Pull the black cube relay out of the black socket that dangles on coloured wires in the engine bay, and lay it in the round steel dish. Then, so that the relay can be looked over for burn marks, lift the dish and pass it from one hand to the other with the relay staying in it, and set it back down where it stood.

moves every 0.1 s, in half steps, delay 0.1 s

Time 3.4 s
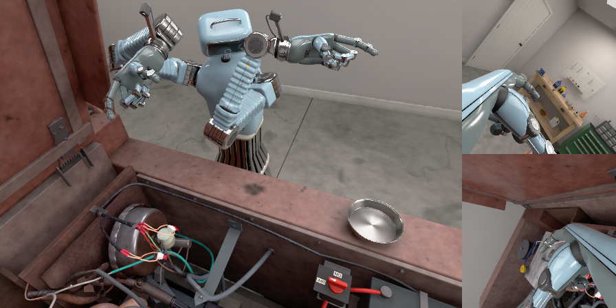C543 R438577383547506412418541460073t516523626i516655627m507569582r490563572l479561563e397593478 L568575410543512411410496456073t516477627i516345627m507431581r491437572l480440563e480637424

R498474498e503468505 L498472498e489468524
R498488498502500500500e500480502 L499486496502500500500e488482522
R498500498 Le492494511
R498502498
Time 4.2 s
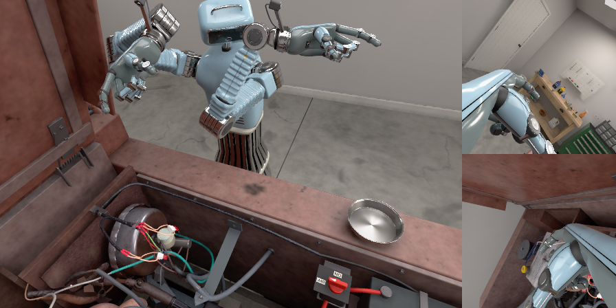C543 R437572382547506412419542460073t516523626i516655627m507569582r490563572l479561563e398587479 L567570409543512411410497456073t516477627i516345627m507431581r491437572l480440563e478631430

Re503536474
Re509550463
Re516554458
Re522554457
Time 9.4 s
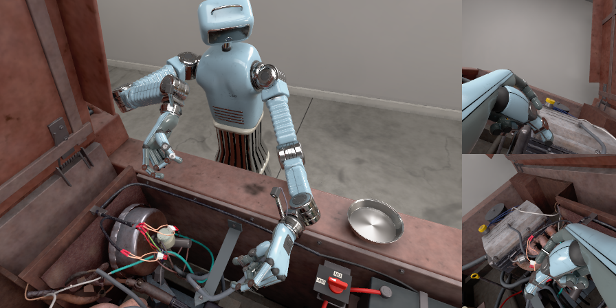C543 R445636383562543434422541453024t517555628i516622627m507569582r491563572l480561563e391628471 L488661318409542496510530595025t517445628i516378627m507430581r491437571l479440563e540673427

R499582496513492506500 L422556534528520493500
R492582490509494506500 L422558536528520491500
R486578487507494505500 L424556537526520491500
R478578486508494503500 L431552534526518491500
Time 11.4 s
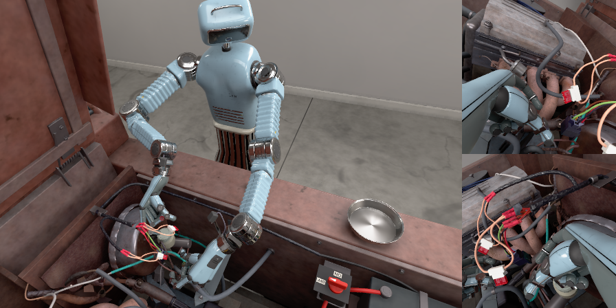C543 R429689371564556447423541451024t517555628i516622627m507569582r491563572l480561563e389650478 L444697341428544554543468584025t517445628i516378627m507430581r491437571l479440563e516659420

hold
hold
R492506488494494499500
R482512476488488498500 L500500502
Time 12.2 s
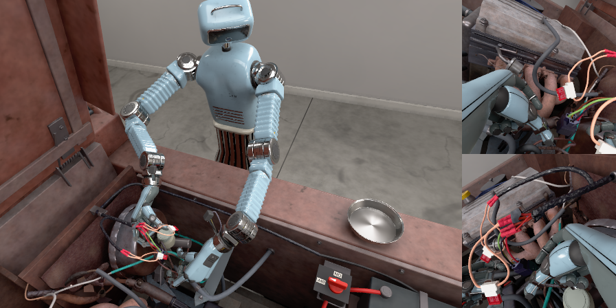C543 R424692362573546449433536435024t517555628i516622627m507569582r491563572l480561563e388654480 L440698343429545554543467584025t517445628i516378627m507430581r491437571l479440563e515661420

R481516460481484494500 L474510520
R496508465486490497500 L472506519500504498500
R511504474492496499500 L474510520
R522502478 L474506518502504500500
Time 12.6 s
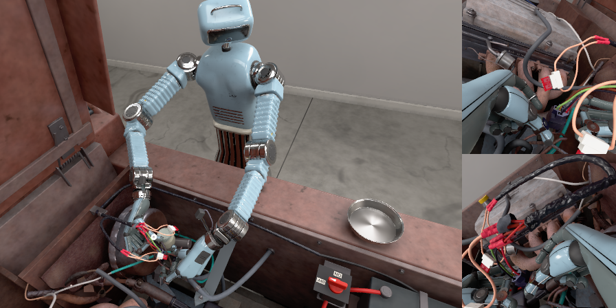C543 R421695354580537453442531425024t517555628i516622627m507569582r491563572l480561563e391655478 L434700347431545556545466582025t517445628i516378627m507430581r491437571l479440563e512663422

R528500481 L476508520
R525498484 L476504518500502498500
R516498493 L486506512500502498500
hold
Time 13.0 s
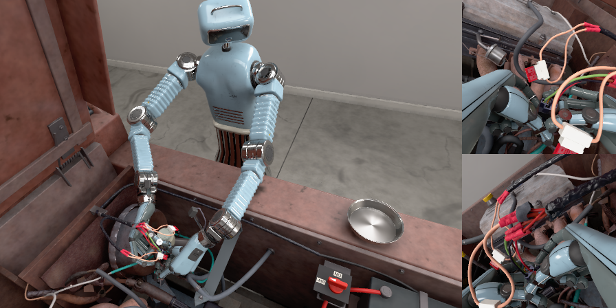C543 R426695350580536452442530424024t517555628i516622627m507569582r491563572l480561563e396656474 L429702351433545558546465581025t517445628i516378627m507430581r491437571l479440563e510664423

hold
Rt499504499i500495500 L500498500t499496500i500505500
hold
Rt499504499i500495500 Lt500496499i500505500
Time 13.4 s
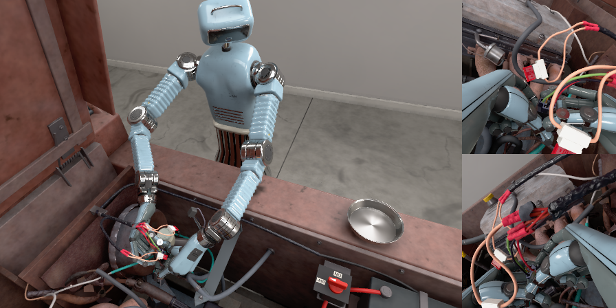C543 R427695350580536452442530424021t517557628i516619627m507570582r491563572l480561563e397656474 L429702351433545559547465581022t516444628i516381627m507430581r491437571l479440563e509664423

Rt499505499i500495500 Lt500497499i500505500
R500500500t499505499i500495500 Lt500496499i500505500
Rt499505499i500495500 Lt500495499i500505500
Rt499505499i500495500 Lt499495499i500505500
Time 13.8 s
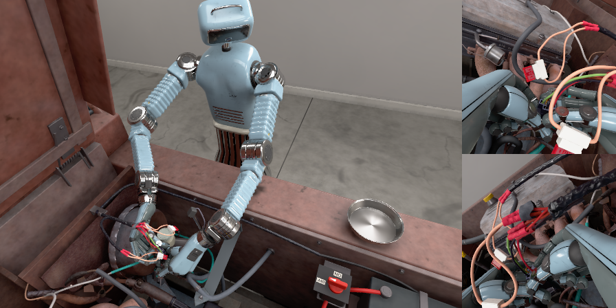C543 R427695350580536452442530425012t517563627i516613627m507570582r491563572l480561563e397656474 L429702351433545559547465581014t517439627i516387628m507430581r491437571l479440563e509663423

Rt499505499i500495500 Lt499499500i500505500
Rt499505502i500495500 Lt499492499i501511498m500502498r500500498l501500498
Rt499505500i500495500 Lt500484498i503520495m500501496r500500496l501500496
Rt499501501i500495500 Lt500488499i502514497
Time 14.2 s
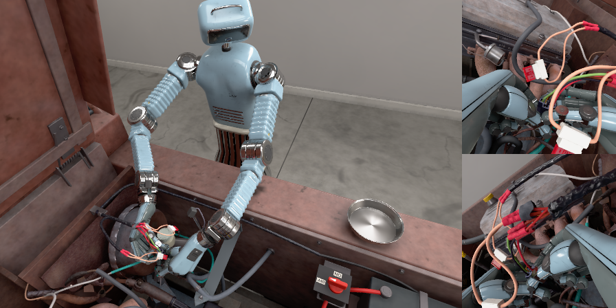C543 R427695350580536452442530424004t517568628i516607627m507569582r491563572l480561563e397656474 L429702351433545558547465581006t517434627i516392627m507431581r491437570l479440562e509663423

Rt499500499i500499500 Lt500490498i502514496m501501496r500500496l501500496
Rt499511498i502488497m500500497r500500498l500500498 Lt500489498i503517495r500500496l501500497
Rt500522494i504477493m501499496r500499496l501500496 Lt500486497i504520494r499500496l501500497
Rt500528491i505469489 Lt500484496i504524492r499500496l500500497
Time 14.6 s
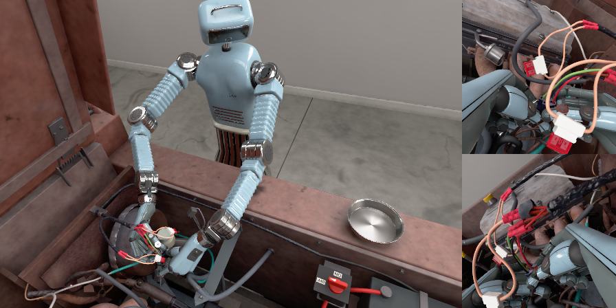C543 R427695350580536452442530425000t518572628i517606627m507568582r491563571l479561562e397656473 L429702351433545558547465581001t518429627i517393627m507431580r491438565l480439557e509664423

Rt500525491m501499496r500500496l501500496 Lt499483495i503527491m501501496r499500496l500500497
Ri504469489r499500496l501500497 Lt499482494i504528490m501501496r500500496l500500497
Rr499500496l501500497 Lt499481494i507534489m501501496r500499497l501499497
Rm501499496r499500496l500500497 Lt499478490i504531491m501501496
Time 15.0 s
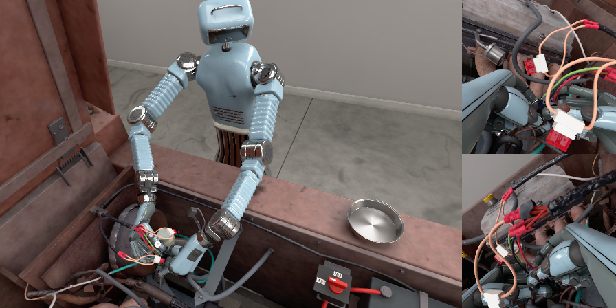C543 R427695350580536452442530424000t518573628i520604627m507567582r491562566l480561557e397656474 L429702351433545559547464581000t519428628i522394627m506435580r491438560l479439553e509664423

R500504502500500500500 Lt499476487i500532489r499498498l500499498
R502500500i503471489r500500496l500500497 L503500505t500475487i504530490m501501496l500499498
R504496501 L505504507t500478489i503528491m501501496
R506492499m501499496r500501497l500501497 L507506507t499483493i501523494m502501496r500498498
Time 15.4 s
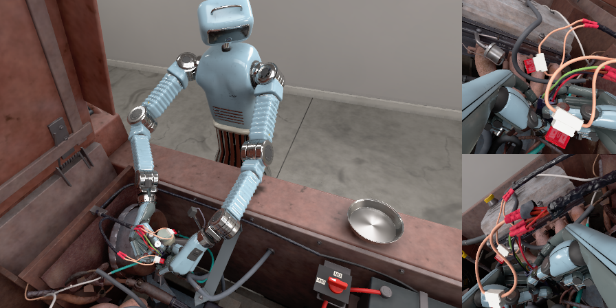C543 R427695350580536452442530424000t518573628i519604627m507567582r491561561l479561553e397656474 L429702351433545558547465581000t518428627i519395627m506438579r490437558l478437551e510664423

R506488499 L506510509t499481492i500526493m502501496
R507484497 L508512512t499479491i501529491r500499500
R505480495t501524490r499502499 L510518514t500475489i506531490
R505476495 L508522514t500473487i506534488
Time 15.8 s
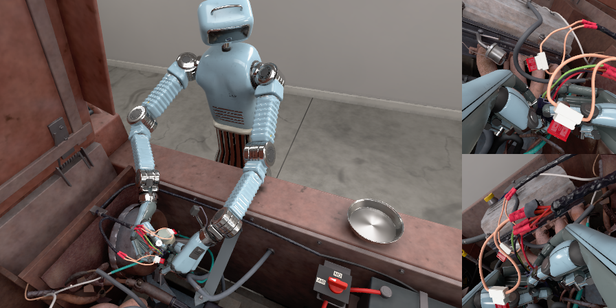C543 R428694351580537453442530425000t518573628i518604627m507567582r491562559l478562551e396656474 L431702352432545558547466582000t519429627i518395627m506439578r491435557l478437550e512667424

R505474495 L507524516t499474487
R505470493m501499496r500502499 L505524515
R508468491
R505468493
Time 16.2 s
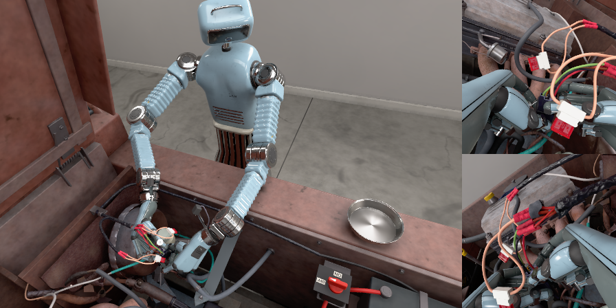C543 R428693351580537453441531425000t517573628i518604627m506565582r490564558l478562551e396655473 L432702353432545558547466582000t520428626i517395627m506439578r491436557l478437550e513669425

hold
hold
Rt500524489i504470488m501499495
Rt500522490i503479493m501499496 Lt499475489i506532489
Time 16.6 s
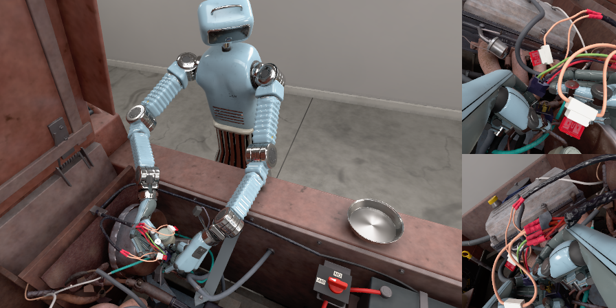C543 R429690350580536452442530424000t519582625i520591623m506565582r491565558l478562551e396654473 L432705354433545558547465581000t520428626i517395627m506439578r491436557l478437550e514670426

Rt500522489 Lt499479491i505527492m501500495r499499499l500500499
Rt498497501i499500504m501503500r500498514l502499512 Lt498483493i504523494r499499498l500499498
Rt498502499 Lt498486495i503518496
Ri500498503 Lt498487495i503517496l501500500
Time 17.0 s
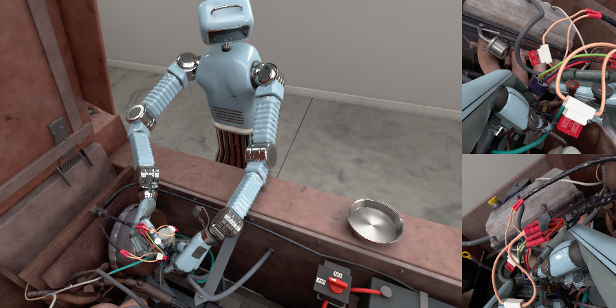C543 R429689350580536452442530424000t519580626i519592626m507566582r491562566l479561558e396654473 L432705354433545559547465581000t520429627i516395627m506439578r490435556l478436549e513670426

Ri500497501 Lr500500501l501501501
R500500500t497504499 L500500500
hold
hold
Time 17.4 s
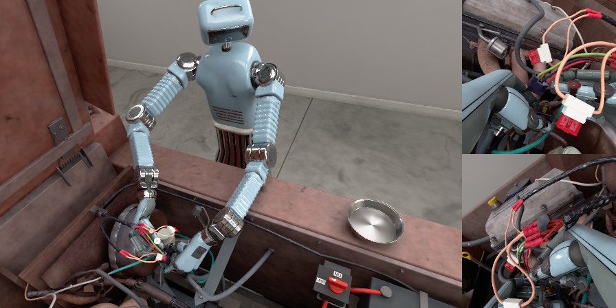C543 R428689350580536452442530424000t519580626i518592627m507568582r491563572l479561563e396654473 L431705354433545558547465581000t520429627i516395627m506439577r490435556l478437550e513670426

Rt498507497i501492497m500501498r500500499l501500499
Rt499516493i503481492m500499496r500500496l501500496
R500504502t500518492i504480491m500499497r500500497l501500497
R486512508t499509496i501491496r500500499l500500499 L502498500
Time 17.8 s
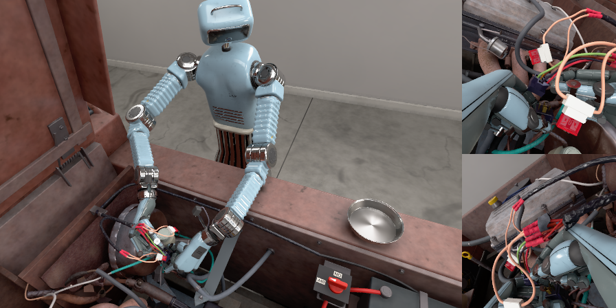C543 R428689350580536452442530424000t518581626i519591626m506567582r491563569l480561560e396654473 L432705354433545558547465581000t520429627i516395627m506439577r490435556l478437550e513670426

R473520515t498496501i498508501m501501499r500500502l500500502 L507496495
R468524518t498490502i498517501r500500503 L522490482
R472522521502500502500t498490502m500502499l501500502 L536484468
R478514529506504503500t497492501 L548480460
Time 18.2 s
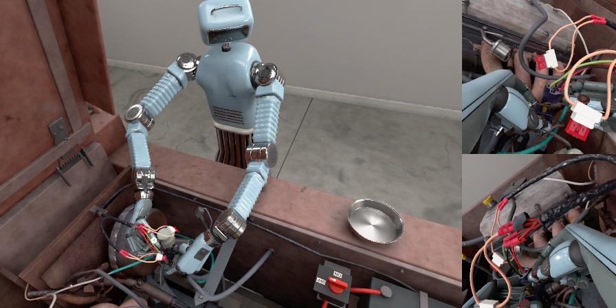C543 R423694353580536452442530425000t519577627i517603627m507567582r491563571l479561562e393655476 L435704351433545558547465581000t520429627i516395627m506439577r490435556l478437550e514669425

R491504539509508504500t498497500i499503500 L554474461496502499500t498484494i504519495m501499497r500500501l501500501
R511488551517514505500t499501500 L560466471493502495500t498481493i504523494
R530470558523520508500t499500500 L569458480488502490500t498479491i504526492
R536458560525520509500t500501500 L582448497478504486500t499481492i504524493
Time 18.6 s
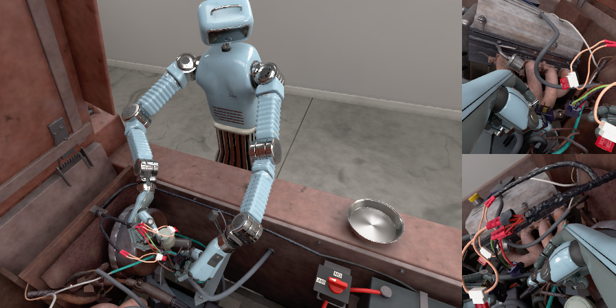C543 R422694362575544450434535433000t517572628i516609627m506569581r491563572l480561563e388657481 L447698344434549557547466582000t519429627i516395627m506439577r490435557l478437551e517660420

R533446553523518508500 L588440510473506483500t499479491i505526492
R524426537517512507500t499500499 L590440519471508480500t499477490i505529491
R517406519509506504500 L590442521471508478500t500475488i505532489
R509396504t499500500 L592446519471508478500t500473487i503534487
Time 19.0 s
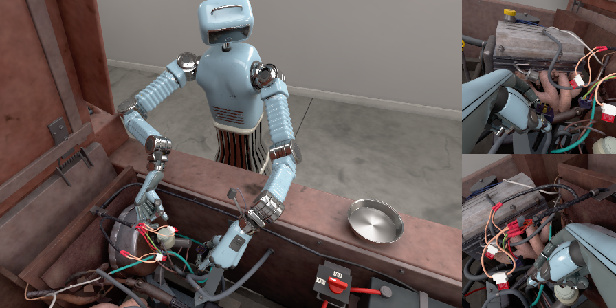C543 R428681372565555448425539447001t517572627i516609627m506569581r491563572l480561563e387650480 L467686345445569548546477586000t519429627i520395627m506439577r490435557l478437551e534667423

R507392495500498502500 L594452518471508480500
R512390492495492505500t499499500 L598460518471508480500
R520398491490486510500t500501500 L600466519471508480500
R526418491487480516500 L602470519473508481500
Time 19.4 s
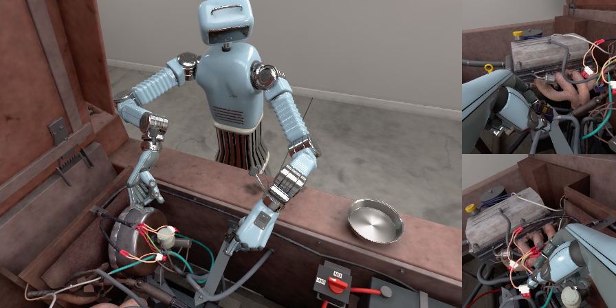C543 R430658371565556449426536444002t517571627i516609627m506569581r491563572l480561563e386637477 L488677349459585533547489587000t519428627i518396627m506439577r490435557l478437551e552667427

R530436489483476517500 L603476517473508481500
R532452492480476519500 L603480515473508481500
R532462492480476519500t499501499 L605480515473508481500
R530466491480474519500t499499499 L605480517473508481500
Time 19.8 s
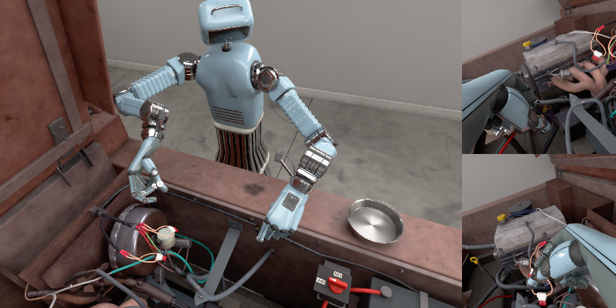C543 R437645369566559453433518428003t517570628i516609627m506570581r491563572l480561563e387631476 L512673352474595515551500586000t519428627i518396627m506439577r490435557l478437551e568666435

R532466492480474519500 L603482517473508481500
R532466492480476519500t499501500 L603482517473506481500
R532466492480476519500 L605482517473506479500
R532466492480474519500 L605484515471506478500
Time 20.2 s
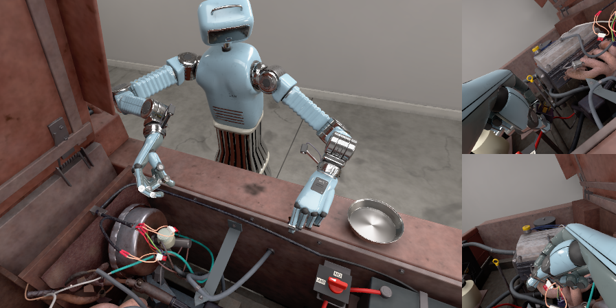C543 R444638367566562457447497415005t517568628i516609627m506570581r491563572l480561563e386629476 L535669354489599495556510582000t519428627i518396627m506439577r490435557l478437551e582665445

R530464491480474519500 L603484515473506481500
R530466491481476517500 L603484517473506481500
R532466494481476517500 L605484517473506481500
R535468496480476519500 L605486517473506481500t501474487i505533488
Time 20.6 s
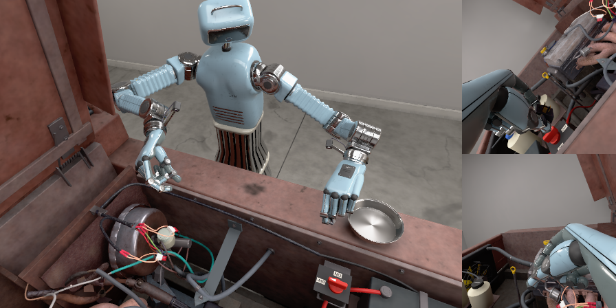C543 R451631365565565461466478408004t517569628i516609627m506569582r491563572l480561563e387627475 L558665357503596474562518576000t519428627i518396627m506439577r490435557l478437551e590665457

R538472501480476519500 L605488515473506479500
R542480506482476519500 L601488515473506479500
R547482511482474519500 L593490515475504483500
R552488516480474519500 L571492511482502487500
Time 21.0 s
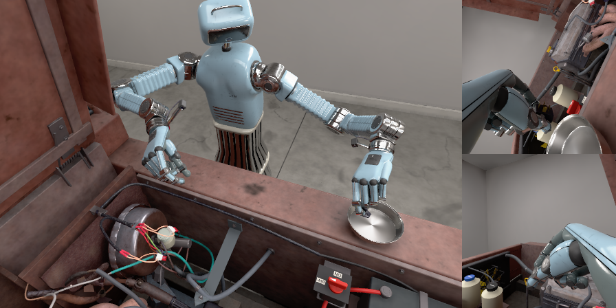C543 R459625366562569463488462408004t517569628i516609627m506569582r491563572l480561563e388624474 L581662360515588454569524568000t519428626i517395627m506438577r490435557l478437551e594667466

R555494522480474519500 L548494507489502492500
R560500527482476519500 L522496502495502495500m502500497
R565502532481476517500 Lt501478490i505528491m502500496r499499499l500500499
R570508539481474517500 Lt500482492i504524493r499499498l500499498
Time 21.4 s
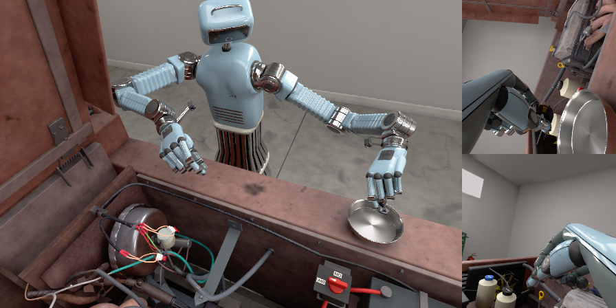C543 R472625371558573464512449415004t517569628i516609627m506569582r491563572l480561563e389623473 L590661360519583447572525565000t520428626i517395627m506438577r490435557l478437551e595668468

R571514544482474519500 Lt499486495i503519496m501501496
R574516548482474519500e512520488 Lt499487495i503517496l501500499
R578516549482474519500e517530485 L500500502m501500496r500500501l501501500
R578518549482476519500
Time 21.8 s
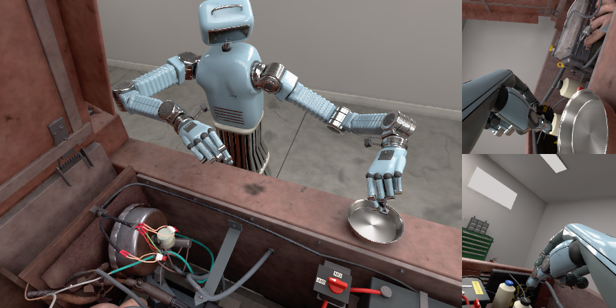C543 R488628381555576464535441428004t517569628i516609627m506569582r491563572l480561563e391626471 L590661360519583447572525565000t520429627i516395627m507439576r490435556l478436549e595668468

R576518551480476519500e521514484
R574518548481474517500e524508482
R567516543485476516500e524504482 Lm501499497r500500501l501500501
R553512534490484512500e519498485
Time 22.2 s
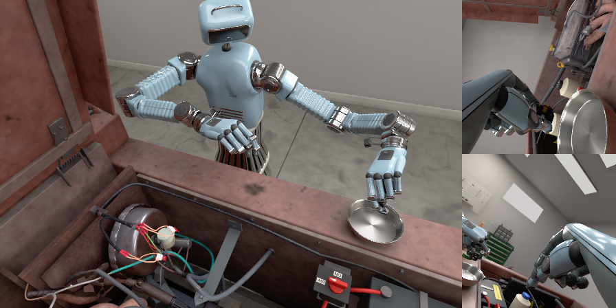C543 R505632391551578463555438445004t517569628i516609627m506569582r491563572l480561563e396630468 L590661361519583448572525565000t520429627i516396627m507438574r490435557l478437550e595668468

R534508525492488509500e514494490
R514504513e505494497
Re502496498 Lm500499498
R500500500500500500500
